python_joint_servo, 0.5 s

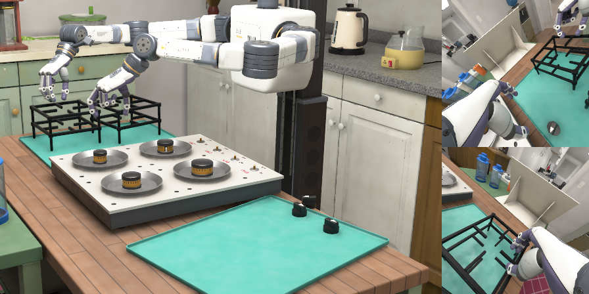R joints 83 39 -77 69 83 -55 14, 725 -206 137, -1 18 -98, 95 31 4, 29, tips 15 25 124, 24 68 126, 6 68 125, -10 40 66, -21 39 60. L joints 90 36 -88 87 72 -58 39, 668 107 152, -1 -11 -99, -95 31 -3, 70, tips 15 -4 124, 23 -89 126, 6 -89 125, -10 -40 66, -21 -39 60. Torso joints 644. Base. Camera 1359 1857 628, -50 -82 -30, -86 52 1
right.servo_j([1.445, 0.683, -1.349, 1.210, 1.444, -0.962, 0.248])
right.gripper.move(0.029)
right.move_thumb(0.015, 0.025, 0.124)
right.move_index(0.024, 0.068, 0.126)
right.move_middle(0.006, 0.068, 0.125)
right.move_ring(-0.010, 0.040, 0.066)
right.move_little(-0.021, 0.039, 0.060)
left.servo_j([1.578, 0.630, -1.530, 1.515, 1.256, -1.005, 0.687])
left.gripper.move(0.070)
left.move_thumb(0.015, -0.004, 0.124)
left.move_index(0.023, -0.089, 0.126)
left.move_middle(0.006, -0.089, 0.125)
left.move_ring(-0.010, -0.040, 0.066)
left.move_little(-0.021, -0.039, 0.060)
torso.move(0.644)
base.move(0.000, 0.000, 0.000)

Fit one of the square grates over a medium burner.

right.servo_j([1.446, 0.684, -1.348, 1.211, 1.444, -0.964, 0.249])
right.move_ring(-0.010, 0.040, 0.065)
left.servo_j([1.577, 0.282, -1.535, 1.241, 1.171, -1.015, 0.862])
left.move_thumb(0.015, -0.003, 0.124)
torso.move(0.642)
